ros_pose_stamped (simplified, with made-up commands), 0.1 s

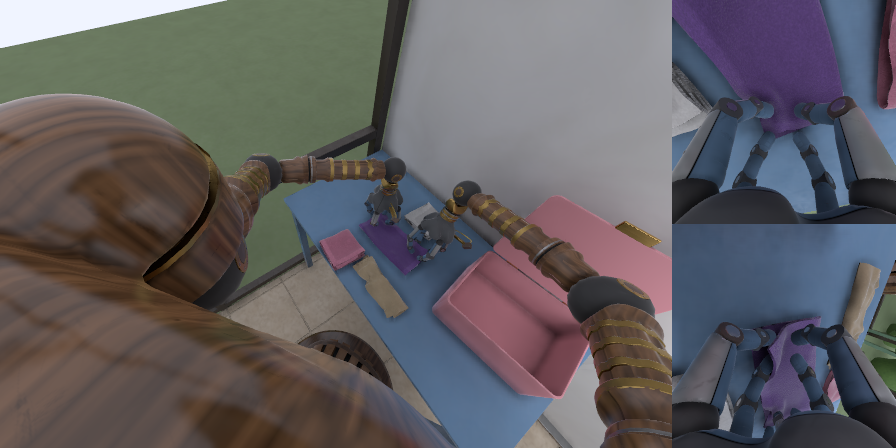R 608 8 832, -45 10 -89, -40 87 30, 38, tips 0 -30 179, 28 0 178, 0 28 178, -29 0 178. L 668 212 822, 0 -1 -100, -100 0 0, 48, tips 0 34 179, 34 0 179, 0 -33 179, -34 0 179. Base. Head 35 58. Camera 95 41 1684, 43 30 -85, 57 -82 0
right_pose: {position: {x: 0.6078, y: 0.0078, z: 0.8318}, orientation: {x: 0.236, y: -0.943, z: -0.105, w: 0.210}}
right_gripper: {position: 0.0384}
right_thumb: {thumb_x: 0.0000, thumb_y: -0.0300, thumb_z: 0.1786}
right_index: {index_x: 0.0283, index_y: 0.0000, index_z: 0.1781}
right_middle: {middle_x: 0.0002, middle_y: 0.0281, middle_z: 0.1778}
right_ring: {ring_x: -0.0292, ring_y: 0.0000, ring_z: 0.1782}
left_pose: {position: {x: 0.6684, y: 0.2120, z: 0.8219}, orientation: {x: 0.708, y: -0.707, z: 0.001, w: 0.003}}
left_gripper: {position: 0.0476}
left_thumb: {thumb_x: 0.0000, thumb_y: 0.0338, thumb_z: 0.1785}
left_index: {index_x: 0.0337, index_y: 0.0002, index_z: 0.1785}
left_middle: {middle_x: 0.0000, middle_y: -0.0334, middle_z: 0.1788}
left_ring: {ring_x: -0.0340, ring_y: -0.0003, ring_z: 0.1787}
base: {forward: 0.0000, left: 0.0000, turn_left: 0.000}
head: {pan: 0.612, tilt: 1.012}

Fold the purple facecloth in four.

right_pose: {position: {x: 0.6157, y: 0.0060, z: 0.8390}, orientation: {x: 0.236, y: -0.943, z: -0.105, w: 0.210}}
right_gripper: {position: 0.0388}
right_thumb: {thumb_x: 0.0000, thumb_y: -0.0299, thumb_z: 0.1787}
right_index: {index_x: 0.0288, index_y: 0.0000, index_z: 0.1783}
right_middle: {middle_x: 0.0002, middle_y: 0.0283, middle_z: 0.1779}
right_ring: {ring_x: -0.0298, ring_y: 0.0000, ring_z: 0.1785}
left_pose: {position: {x: 0.6686, y: 0.2122, z: 0.8309}, orientation: {x: 0.711, y: -0.704, z: 0.001, w: 0.004}}
left_thumb: {thumb_x: 0.0000, thumb_y: 0.0339, thumb_z: 0.1785}
left_index: {index_x: 0.0344, index_y: 0.0000, index_z: 0.1790}
left_middle: {middle_x: 0.0000, middle_y: -0.0336, middle_z: 0.1787}
left_ring: {ring_x: -0.0341, ring_y: -0.0003, ring_z: 0.1787}
base: {forward: 0.0002, left: 0.0000, turn_left: 0.000}
head: {pan: 0.611, tilt: 1.012}
